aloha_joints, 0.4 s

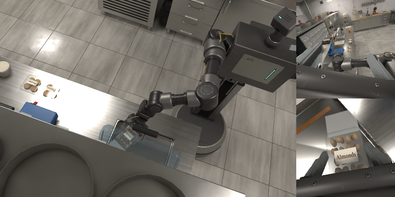R joints 97 -8 111 89 48 -24 36, 648 -531 188, 56 -26 -79, -42 -91 0, 88. L joints 113 23 -26 117 -66 11 -69, 312 -3 775, 10 -99 -12, -90 -4 -43, 110. Torso joints 859. Camera 1080 -443 1453, -48 -4 -88, -31 94 13
[1.976, 0.405, -0.446, 2.043, -1.156, 0.192, -1.213, 1.00, 1.691, -0.132, 1.939, 1.560, 0.839, -0.425, 0.636, 0.80, 0.859]

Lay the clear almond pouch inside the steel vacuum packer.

[1.977, 0.406, -0.445, 2.042, -1.156, 0.193, -1.213, 1.00, 1.688, -0.139, 1.949, 1.452, 0.965, -0.454, 0.420, 0.78, 0.859]
